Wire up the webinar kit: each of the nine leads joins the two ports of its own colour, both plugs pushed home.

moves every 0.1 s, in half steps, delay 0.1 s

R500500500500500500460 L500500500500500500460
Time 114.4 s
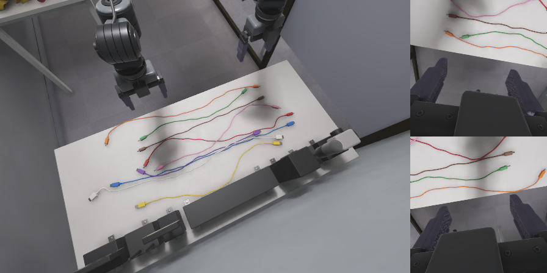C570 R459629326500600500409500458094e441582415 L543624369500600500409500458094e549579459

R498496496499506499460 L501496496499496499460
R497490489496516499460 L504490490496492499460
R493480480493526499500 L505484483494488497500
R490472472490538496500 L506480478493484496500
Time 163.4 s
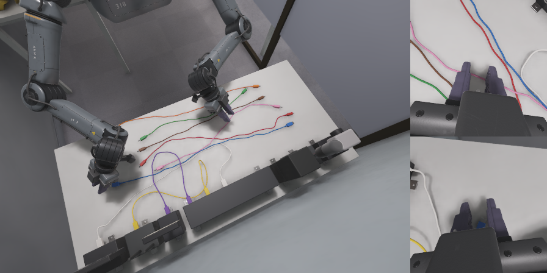C570 R412682268454577455430500571026e372643341 L536682341557577471454500411027e547655434

B506564501
L500500500 B505564501
B505561500
B505557500
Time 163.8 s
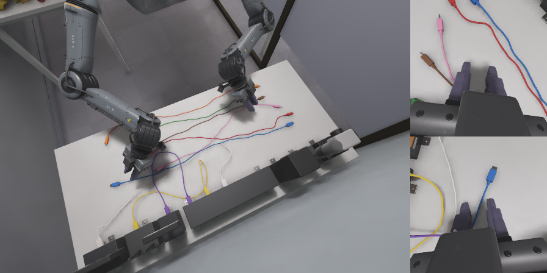C570 R436682278455577455429500571026e392643350 L560682352557577471454500411027e567655444

B505551501
B504544501
B503535500
B502524500
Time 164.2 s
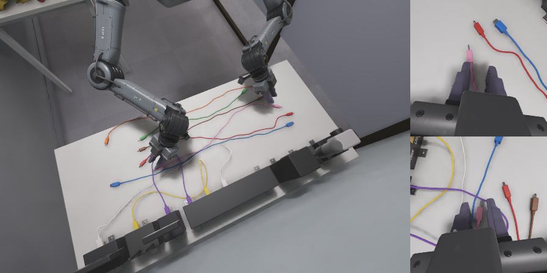C570 R457682288455577455429500571026e413643359 L581682362557577471455500411027e588655454

B501514500
hold
hold
hold
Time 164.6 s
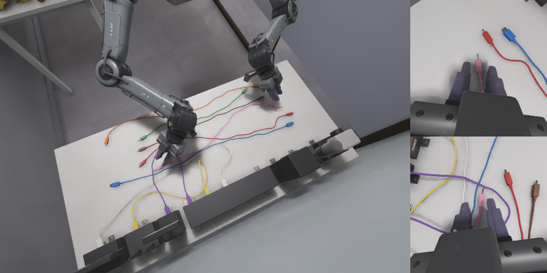C570 R461682290454577455429500571026e420643363 L585682364557577471454500411027e595655457

hold
hold
hold
hold
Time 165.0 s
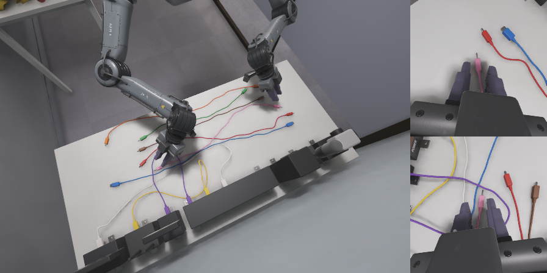C570 R461682290454577455429500571026e420643362 L585682364557577471455500411027e594655457

hold
R496508496500510500500 L507510495
R490516491500522500500 L514522491
R485524486500532500500 L519532485
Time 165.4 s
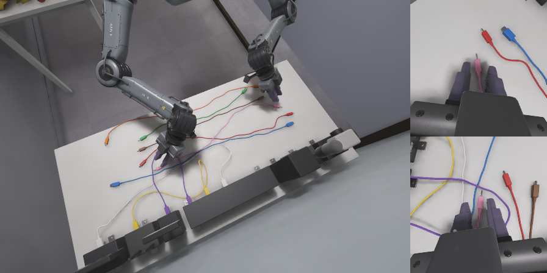C570 R459684289451577459435500576026e422643362 L586684363557577471455500411027e594656457

R484532485500536500500 L521538484
R487540491500528500500 L515542489499502499500
R493542496499514501500 L508542497
R497536500499506501500 L503534500
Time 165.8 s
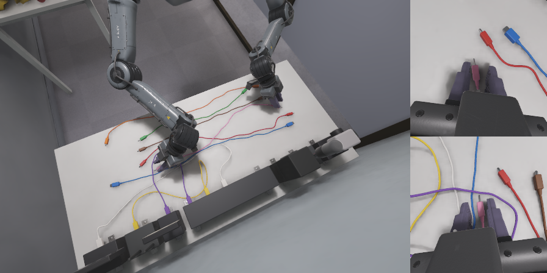C570 R457691286444577469452500588026e430645362 L589692360557576470454500411027e592658458

R499524501500502500473 L500524500500500500473
R499510499 L499510499
hold
hold
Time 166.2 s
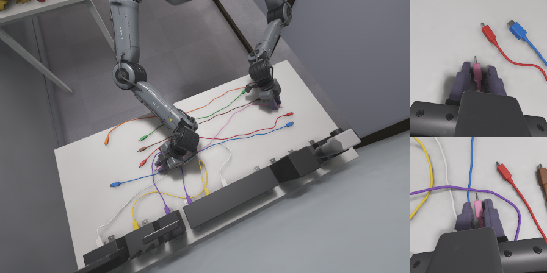C570 R456695287443576470453500588013e433648364 L589696360557576470454500411027e591659459

hold
hold
hold
hold
R504480501 L500490500
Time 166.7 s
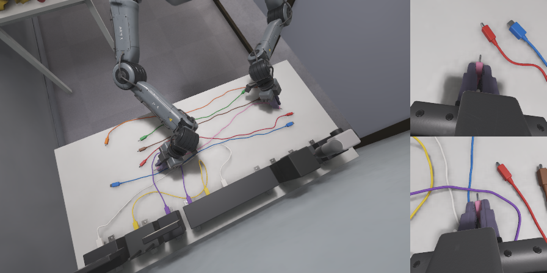C570 R456695287443576470453500588011e433648364 L589696360557576470454500411011e591659459

R507458504499498499500 L499480501
R509448517499494499500e454478491 L497472500
R510446534503488500500e435500511 L496470502
R512454557501478501500e424524533 L496464499501502501500
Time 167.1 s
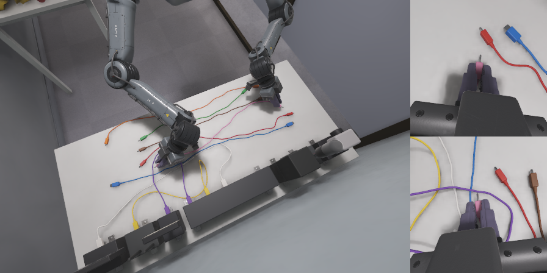C570 R458686289444577468450500587011e427644362 L589691360557576470454500411011e592658459

R518472584500464500500e417528546 L497452489500506500500
R535488583499454499500 L499454472500514500500
R562494557500450500500 L503468446500522500500
R589496522501450501500 L507482430500528500500
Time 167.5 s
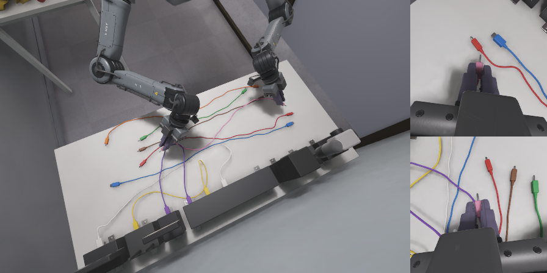C570 R464680306456576453427500568011e411648369 L588682356554577466447500415011e591657456

R611496491501450499500 L509486425499532499500
R624496478501448499500 L511492426497532500500
R623496475500448500500 L512496427499532501500
R621496475499448499500 L510496427500532500500
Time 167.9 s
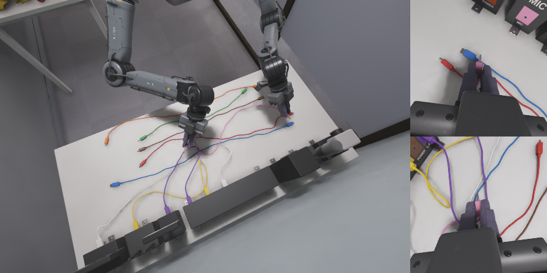C570 R493679303480577439405499531011e424655371 L591680337543577453427500432011e578661449

R622496473499448499500 L508496426499532499500
R623496475500448500500 L510498427497530500500
R623496475500448500500 L511502429499530501500
R622498473499448499500 L511510437500524500500
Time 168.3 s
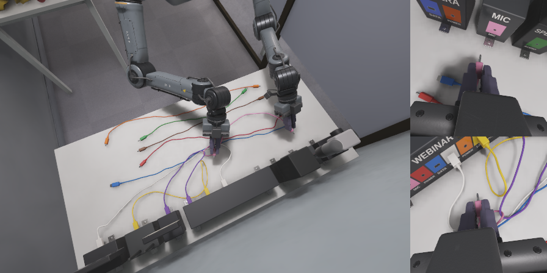C570 R520678297505577436400499491011e444662378 L593680321531577444413499451011e570658440

R622498473499448499500 L511524450499516499500
R605512471501456499500 L510530463
R576536467501472499500 L510528474
R548542465500484500500 L509518478
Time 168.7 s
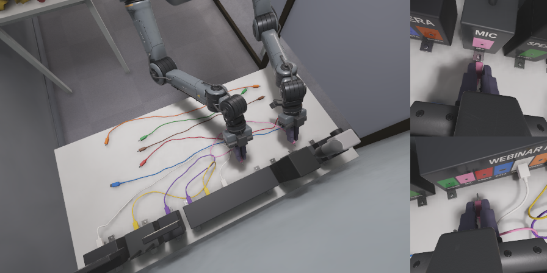C570 R542681291525577441408500461011e463661382 L595685312527577442410500457011e569652434

R524528468 L506510484
R510514477 L504502490
R504506490 L503500497
hold
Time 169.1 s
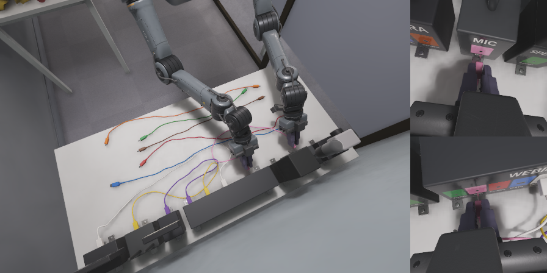C570 R546685286527577442409500458011e467658380 L596686310527576441410499457011e569650432

hold
hold
hold
R501502493 L503500494500502500500
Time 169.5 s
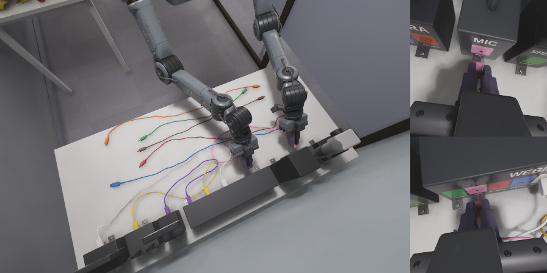C570 R546685286527577442409500458011e467658380 L596686310527576442410499457011e569650432

R502504489 L507500490500504500500
R507500487 L508498486
R508498486 L506498484
R508496483499500499500 L506496484
